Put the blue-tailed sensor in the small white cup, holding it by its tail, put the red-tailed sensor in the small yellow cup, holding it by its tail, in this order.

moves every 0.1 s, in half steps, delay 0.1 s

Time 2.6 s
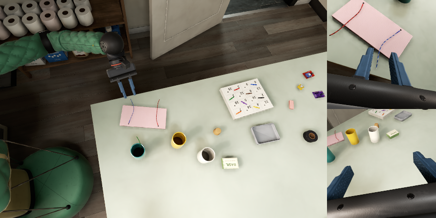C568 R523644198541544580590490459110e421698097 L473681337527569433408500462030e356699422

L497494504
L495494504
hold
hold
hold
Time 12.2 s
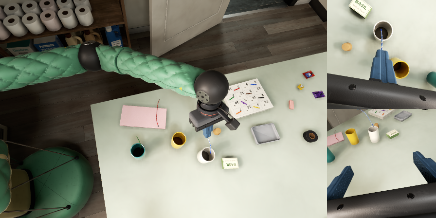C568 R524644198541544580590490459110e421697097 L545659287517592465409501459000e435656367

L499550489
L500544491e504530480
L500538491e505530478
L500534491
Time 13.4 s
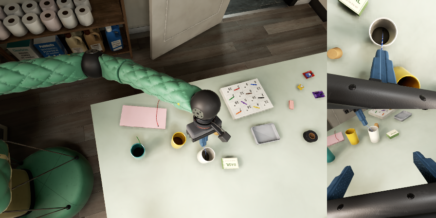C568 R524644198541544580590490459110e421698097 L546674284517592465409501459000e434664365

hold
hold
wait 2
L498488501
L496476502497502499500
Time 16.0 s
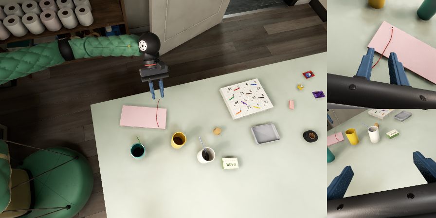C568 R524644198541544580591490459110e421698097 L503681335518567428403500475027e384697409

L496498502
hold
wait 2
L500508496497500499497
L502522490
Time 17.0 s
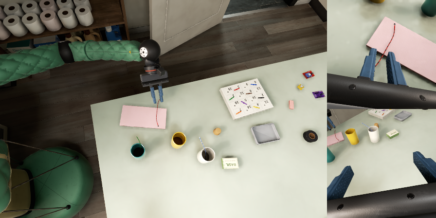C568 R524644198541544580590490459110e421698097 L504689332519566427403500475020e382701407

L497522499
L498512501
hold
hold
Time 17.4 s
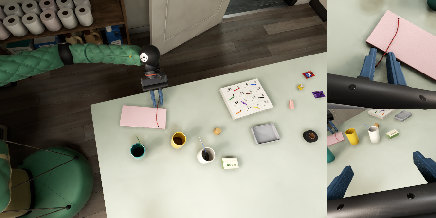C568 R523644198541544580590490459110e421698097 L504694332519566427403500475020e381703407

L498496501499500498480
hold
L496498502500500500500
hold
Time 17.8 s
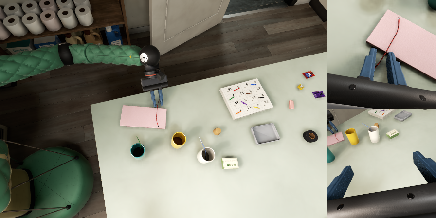C568 R523644198541544580590490459110e421698097 L504694332519566427403500475004e381703407

hold
hold
hold
hold
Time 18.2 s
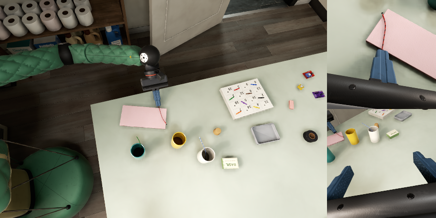C568 R523644198541544580590490459110e421698097 L504694332519566427403500475000e381703407

hold
hold
hold
hold
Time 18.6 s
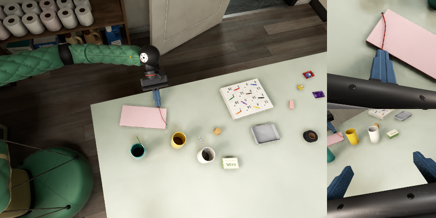C568 R523644198541544580590490459110e421698097 L504694332519566427403500475000e381703407

hold
hold
L498488501
L498478501
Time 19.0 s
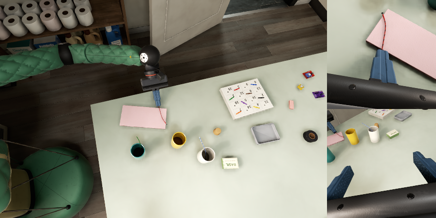C568 R523644198541544580590490459110e421698097 L504694332519566427403500475000e381703407

L498454501
L498436501
L498426501
L497436499
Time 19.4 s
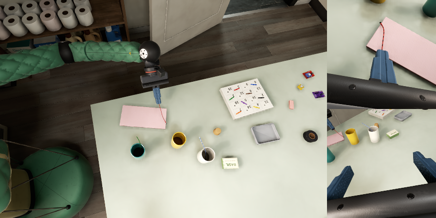C568 R524644198541544580590490459110e421698097 L504684332519566427403500475000e384698408

L496454502
L496474502
hold
hold
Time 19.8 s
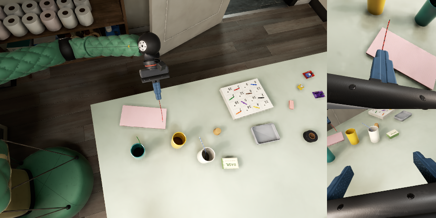C568 R523644199541544580590490459110e421698097 L504676332519566427403500475000e386695408

hold
hold
hold
hold
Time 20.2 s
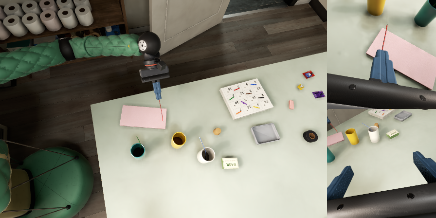C568 R523644198541544580590490459110e421698097 L504676332519566427403500475000e386695408

hold
hold
hold
hold
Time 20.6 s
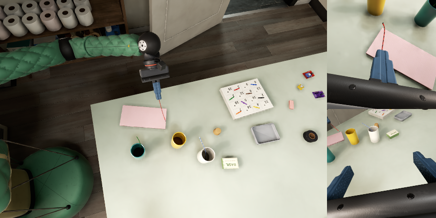C568 R523644198541544580590490459110e421698097 L504676332519566427403500475000e386695408

hold
hold
hold
hold
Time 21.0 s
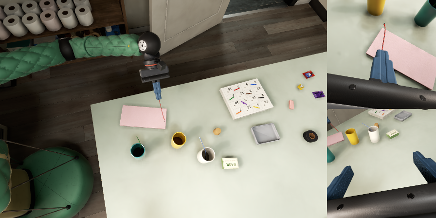C568 R523644198541544580590490459110e421698097 L504676332519566427403500475000e386695408

hold
hold
hold
L499490498502500499500
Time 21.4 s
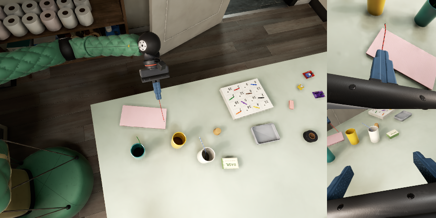C568 R523644198541544580590490459110e421698097 L504676332519566427403500475000e386695408

L502478495505500502500
L507456483513500505500
L516436473522500505500e566442480
L520428464530500508500
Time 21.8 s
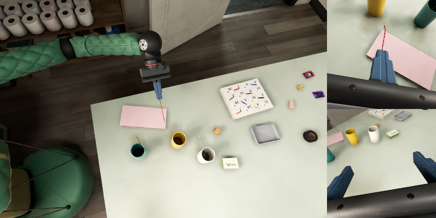C568 R523644199541544579590490459110e421698097 L505671329517571432403499475000e393687407

L522434458535500508500
L523442456537500509500
L521452455536500511500
L521460457536500511500e573408454
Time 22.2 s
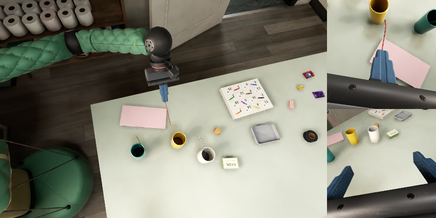C568 R524644199541544580590490459110e421698097 L510658320512587451403500475000e409669400

L521464457537500509500e563390461
L521466457537500509500e558366464
L520468457536500510500e553362457
L520474459535500508500e548378448
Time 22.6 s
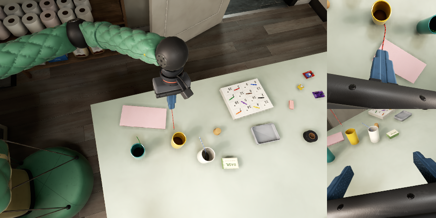C568 R524644198541544579590490459110e421698097 L515652311505597476403499475000e421643393

L519480460532500507500e546392438
L517492465528500507500e538412440
L512500474520500504500e526430452
L506502484512500503500e517454465
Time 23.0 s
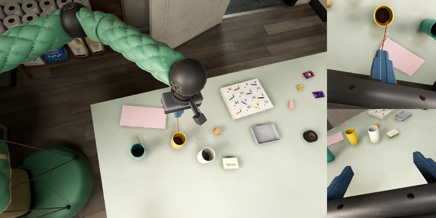C568 R524644198541544580590490459110e421698097 L520650302499600499403499475000e427623383

L502498495e511472477
L497498499502500499500
hold
hold
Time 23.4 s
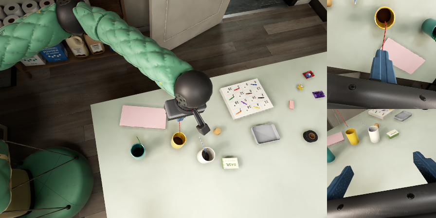C568 R523644199541544580590490459110e421698097 L520650301499600502403499474000e427619382

hold
hold
hold
L498496501
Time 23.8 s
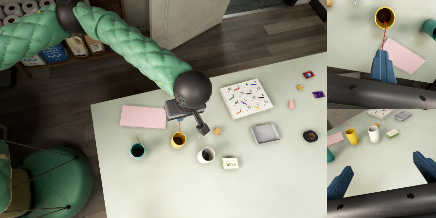C568 R523644198541544580590490459110e421698097 L520650301499600502403499474000e427619382

hold
hold
hold
hold
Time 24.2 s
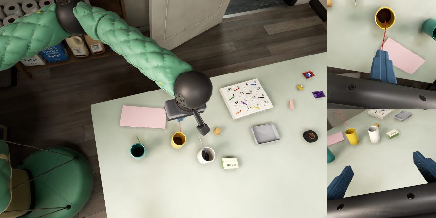C568 R524644199541544580590490459110e421698097 L521650301499600502403499474000e427619382

hold
L496506500
L497516499
L498532496
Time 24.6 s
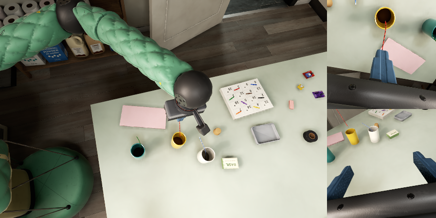C568 R523644198541544580590490459110e421698097 L520652301499600502403499474000e427620382

L500546496
L501556493
L501556493
L500548491
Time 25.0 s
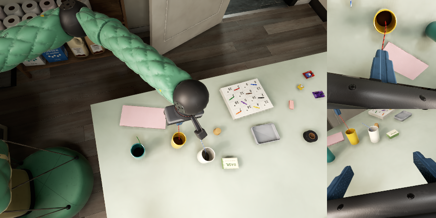C568 R524644199541544580590490459110e421698097 L521661300499600502403499474000e428625382

L498544492
L498538492
L501530493
L499522494
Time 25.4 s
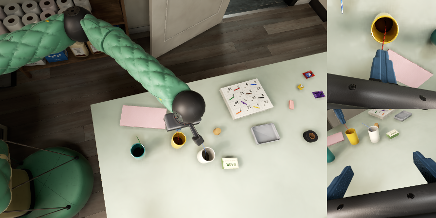C568 R523644198541544580590490459110e421698097 L521671298499600502403499474000e429630381

L498512496
L497502499
hold
hold
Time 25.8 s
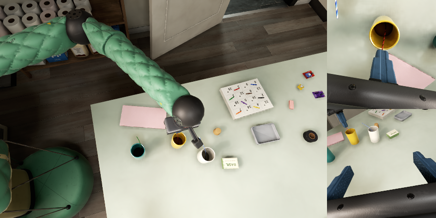C568 R524644198541544580590490459110e421698097 L522673297499600502403499474000e429631381

hold
hold
L498496501500500500528
hold
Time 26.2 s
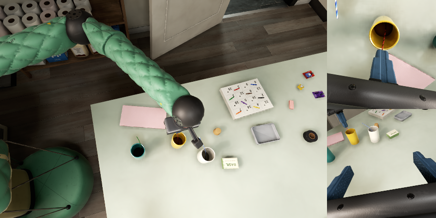C568 R524644198541544580590490459110e421698097 L522673297499600502403499474000e429631381

hold
hold
hold
hold
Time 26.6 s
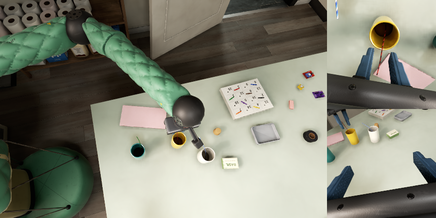C568 R524644198541544580590490459110e421698097 L522673297499600502403499474028e429631381

L498492501
L498480501496498497500
L493458499488496494508
L485432501479494492500
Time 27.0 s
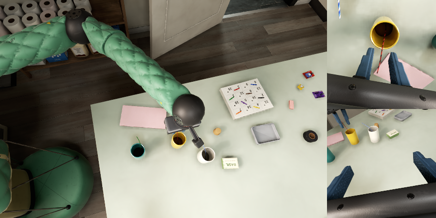C568 R524644198541544580591490459110e421698097 L522670296500600499404500473028e428630382

L470420507472490489529
L455424513469490486500
L440434518464490484526
L432442519464488484500
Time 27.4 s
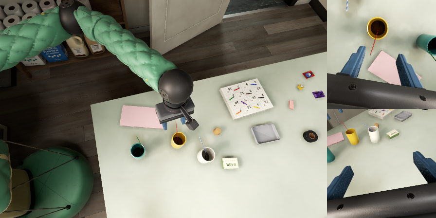C568 R523644198541544580590490459110e421698097 L514655298511597477406503466078e419631396

L431450522464488486528
L432458519468490489500
L445468515475494490507
L465480510484496494500
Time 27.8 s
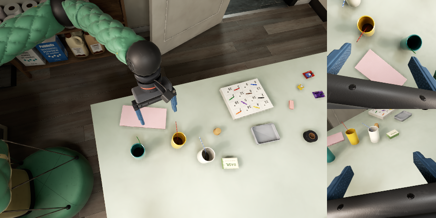C568 R523644199541544580590490459110e421698097 L500645303523587457409504459110e405638411

L482490504492498497500
hold
R497496499
hold
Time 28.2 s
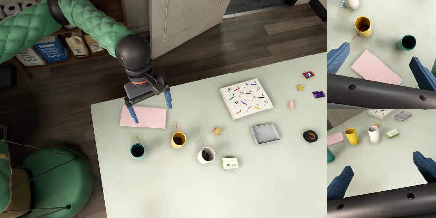C568 R524644198541544580591490459110e421698097 L499645303523586456409503458110e403639413

R496496502 L496496502
hold
hold
L498496501
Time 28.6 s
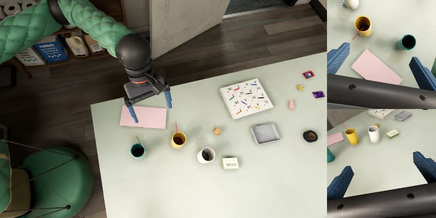C568 R524644199541544580590490459110e421698097 L498645303523586455409503458110e403639413

hold
hold
hold
hold
